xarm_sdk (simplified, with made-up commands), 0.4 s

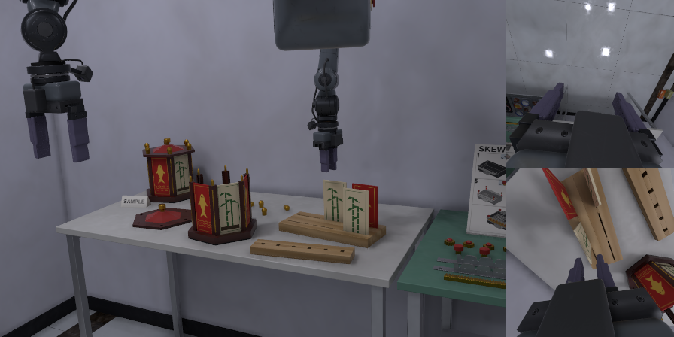R 52 -582 219, -1 0 -100, 60 80 0, 26. L 440 329 462, 0 0 -100, 94 -34 0, 94. Base. Camera -101 1151 628, 23 -95 -23, -97 -22 -5
right.set_servo_cartesian([52.3, -581.7, 219.3, -179.7, -0.2, 143.3])
right.set_gripper_position(235)
left.set_servo_cartesian([440.0, 329.5, 461.9, -180.0, 0.0, 69.9])
left.set_gripper_position(850)
base.move(0.0, 0.0, 0.0)

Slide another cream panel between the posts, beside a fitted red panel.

right.set_servo_cartesian([30.2, -587.5, 201.1, -179.8, -0.2, 156.1])
left.set_servo_cartesian([439.9, 329.5, 461.9, -180.0, 0.0, 69.9])
